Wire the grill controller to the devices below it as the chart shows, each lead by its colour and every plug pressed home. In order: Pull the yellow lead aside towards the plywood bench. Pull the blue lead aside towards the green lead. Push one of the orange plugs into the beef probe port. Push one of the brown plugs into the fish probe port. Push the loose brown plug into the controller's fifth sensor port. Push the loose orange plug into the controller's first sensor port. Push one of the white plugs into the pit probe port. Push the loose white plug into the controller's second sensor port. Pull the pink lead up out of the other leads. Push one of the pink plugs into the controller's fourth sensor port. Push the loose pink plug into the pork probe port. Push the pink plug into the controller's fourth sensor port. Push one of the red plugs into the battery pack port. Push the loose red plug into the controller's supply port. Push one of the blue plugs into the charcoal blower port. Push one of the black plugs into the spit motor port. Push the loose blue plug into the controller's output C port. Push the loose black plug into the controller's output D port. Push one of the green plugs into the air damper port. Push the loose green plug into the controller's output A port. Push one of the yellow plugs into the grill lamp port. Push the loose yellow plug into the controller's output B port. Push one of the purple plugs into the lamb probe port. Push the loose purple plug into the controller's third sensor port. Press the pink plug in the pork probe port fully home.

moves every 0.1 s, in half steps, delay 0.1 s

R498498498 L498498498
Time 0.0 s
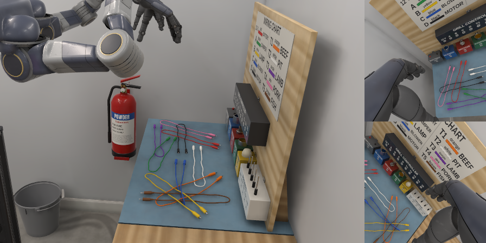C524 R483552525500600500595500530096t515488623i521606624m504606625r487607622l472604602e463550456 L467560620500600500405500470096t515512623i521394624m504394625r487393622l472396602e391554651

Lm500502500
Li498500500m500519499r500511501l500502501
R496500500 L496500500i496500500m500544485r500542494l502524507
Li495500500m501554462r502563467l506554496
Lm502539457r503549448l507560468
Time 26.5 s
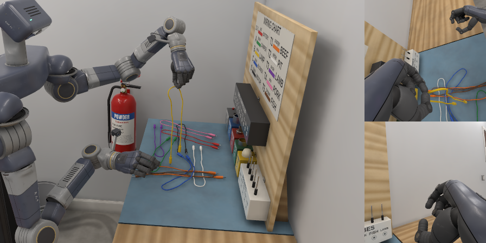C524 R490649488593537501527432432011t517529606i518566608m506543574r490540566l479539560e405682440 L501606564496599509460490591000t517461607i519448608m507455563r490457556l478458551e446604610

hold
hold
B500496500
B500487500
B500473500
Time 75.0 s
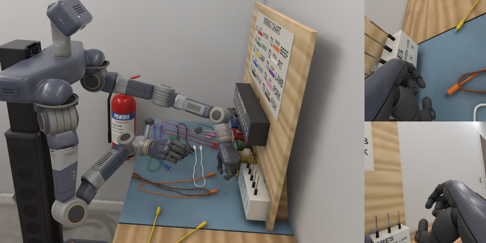C524 R515644502594534492520431430011t517529606i518566608m506543574r490540566l479539560e420682469 L551681526500600500465500594009t517471606i518436607m506456574r490460566l479461560e486629602

hold
L484508495500496500500
L473520489500492500500
L469534487500488500500e495514516
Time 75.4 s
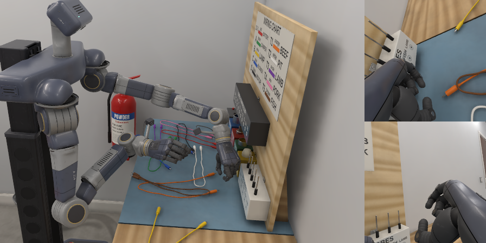C524 R515644502594535492520431430011t517529606i518566608m506543574r490540566l479539560e420682469 L549682525500600500463500593010t517471606i518436608m506456574r490460566l479461560e486630603

L471542487500486500500
L477550492500490500500
L488548497
L494540499
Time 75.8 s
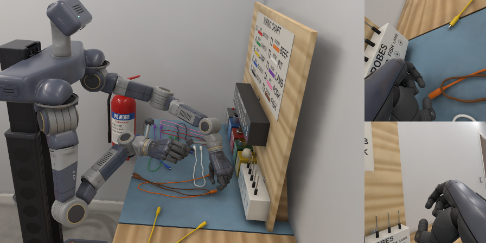C524 R515644502594535492520431430011t517529606i518566608m506543574r490540566l479539560e420682469 L544693523500600500456500590010t517471606i518436608m506456574r490460566l479461560e484635606

L496528500
L498516500
L498510500
hold
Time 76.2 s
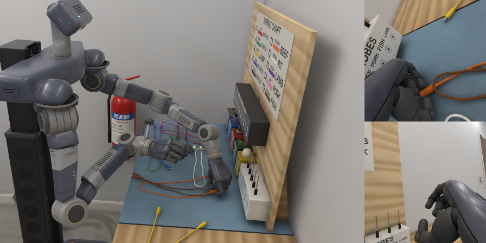C524 R515644502594535492520431430011t517529606i518566608m506543574r490540566l479539560e420682469 L544698522500600500456500590010t517471606i518436608m506456574r490460566l479461560e483637605

hold
Lt500496500i500504500
L498502502t500495500
Li500504500
Li500504501
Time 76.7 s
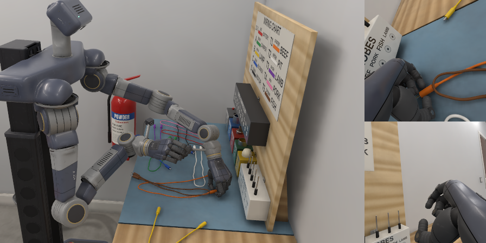C524 R515644502594534492520431430011t517529606i518566608m506543574r490540566l479539560e420682469 L544698522500600500456500590005t517467606i518439607m506456574r490460566l479461560e483638604

Li500504501
Lt500498500i500504500
Lt500499499i500502499
Lt501493496i501507496m500500497r500500497l500500498
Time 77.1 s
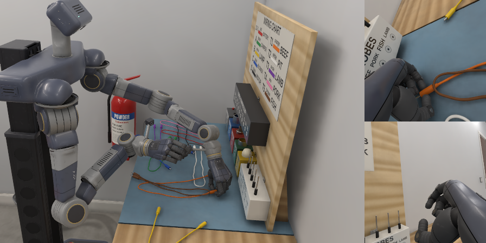C524 R515644502594535492520431430011t517529606i518566608m506543574r490540566l479539560e420682469 L544698522500600499456501590002t517466606i518442608m506456574r490460566l479461560e483638604

Lt502487492i503513492
Lt502486492i503513492m500500497r500500497l501500497
Lt502485492i503514492m500500497r500500497
Lm500500497r500500497l501499497
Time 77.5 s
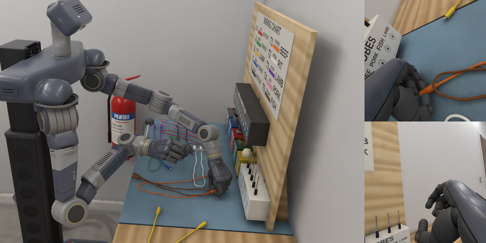C524 R515644502594535492520431430011t517529606i518566608m506543574r490540566l479539560e420682469 L544698522500600500456500590000t518464605i519443606m507456571r490460563l479461557e483638604

Lt502486493m500500497r500500497
Lm500500497r500500497l500500498
Lm500500497l500500498
L496500502m500500497r500499497l500500498
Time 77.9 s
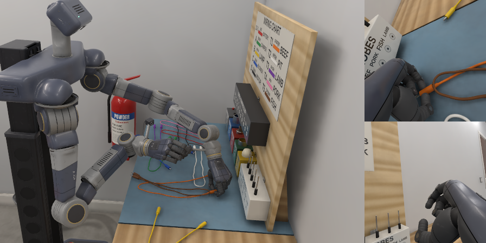C524 R515644502594534492520431430011t517529606i518566608m506543574r490540566l479539560e420682469 L544698522500600500456500590000t518463605i519443607m507456567r490460560l479460554e483638604

L492490501
L486478503m500499498l500499498
L482464504e506478519
L478454504m500499498r499499499l500499499
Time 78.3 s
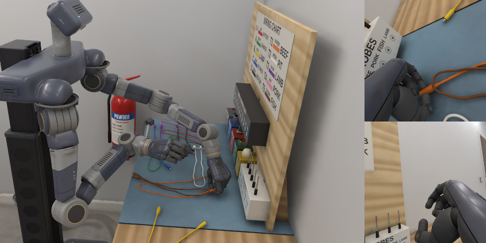C524 R515644502594535492520431430011t517529606i518566608m506543574r490540566l479539560e420682469 L542696523500600500456500590000t518464605i519443607m507456564r490459557l479460552e483637606

L475440506502500500500
L473430510
L474418516502502500500
L476412520502504502500e504456526
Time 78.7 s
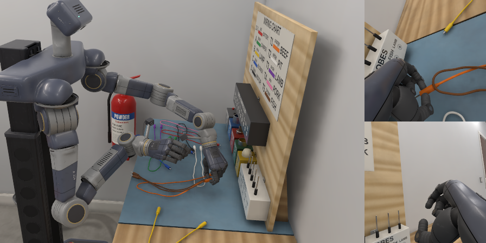C524 R515644502594534492520431430011t517529606i518566608m506543574r490540566l479539560e420682469 L537684524500600501456499590000t518464605i519443607m507455562r490458556l478459551e484631612

L480414522502506502500e504452522
R498500504 L484422521504506502500
R496504526502496502500 L487432511504508502500
R493508550502494502500 L490444501502508502500
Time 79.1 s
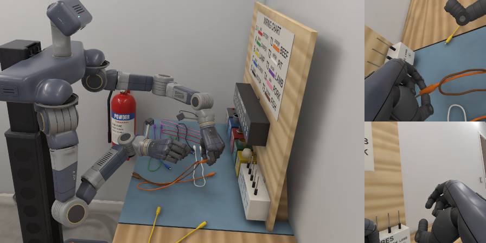C524 R515644503594534492520431430011t517529606i518566608m506543574r490540566l479539560e420682469 L533666529499600503459497591000t518464605i519443607m507455562r490458556l478459551e485621618

R491512572500494502500e529502531 L489464489500506500500
R490514581500494502500e546498528 L488482481500504500500
R492512570500494502500e544496522 L491494485
R491508551500494502500e533496515 L497498494
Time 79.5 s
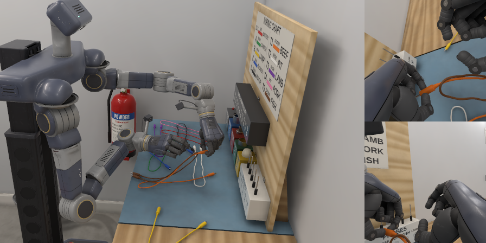C524 R514647517593536497524432431011t517529606i518566608m506543574r490540566l479539560e426683475 L531657527499600503463497593000t518464605i519443607m507455562r490458556l478459551e485617616

R493504528e518496506
R497500510500498500500
R498498500
hold
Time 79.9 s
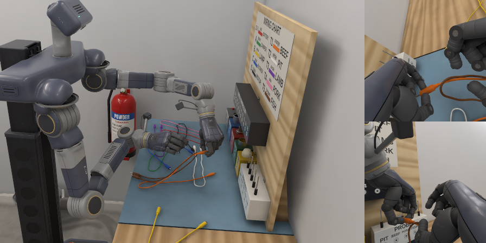C524 R513648524593537499527432432011t517529606i518566608m506543574r490540566l479539560e431682478 L531657526499600503464496593000t518464605i519443607m507455562r490458556l478459551e486617615

L498500500
hold
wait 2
L505488486
L515478471
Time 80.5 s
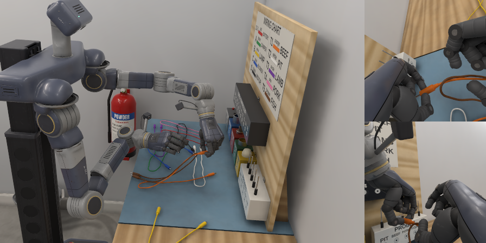C524 R513648524593537500527432432011t517529606i518566608m506543574r490540566l479539560e430682478 L531657526499600503463496593000t518464605i519443607m507455562r490458556l478459551e486617615

L520470458
L522468454
L520470458
L515476469e506480454
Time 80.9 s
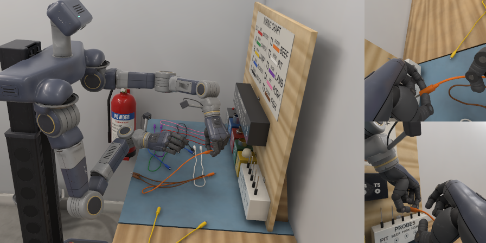C524 R513648524593537499527432432011t517529606i518566608m506543574r490540566l479539560e430682478 L536652518498600503463496593000t518464605i519443607m507455562r490458556l478459551e488614605

L507490495e503490486
L498506520e498502520
L491516537
L486520543
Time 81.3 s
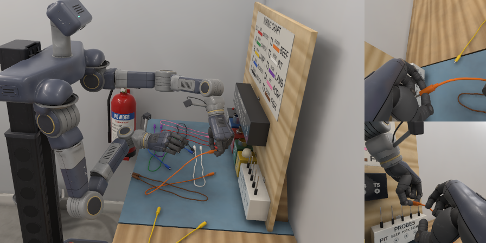C524 R513648524593537500527432432011t517529606i518566608m506543574r490540566l479539560e430682478 L538650516499600504463496593000t518464605i519443607m507455562r490458556l478459551e488612602

L482522539
L481520530
L482516522
L487512515
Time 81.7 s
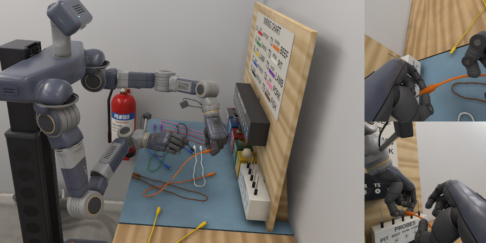C524 R513648524593537500527432432011t517529606i518566608m506543574r490540566l479539560e430682478 L534655525499600503463497593000t518464605i519443607m507455562r490458556l478459551e486616613

L491506507
hold
hold
hold
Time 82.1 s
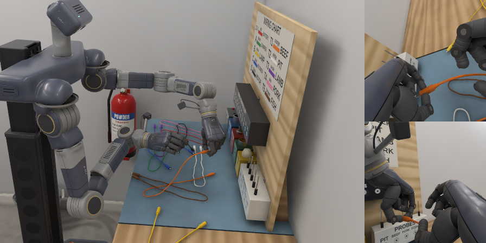C524 R513648524593537500527432432011t517529606i518566608m506543574r490540566l479539560e430682478 L533656526499600503463496593000t518464605i519443607m507455562r490458556l478459551e486617614

R510504499502500498500
R522510498504500496500
R532514499507500495500
R540516498509500493500
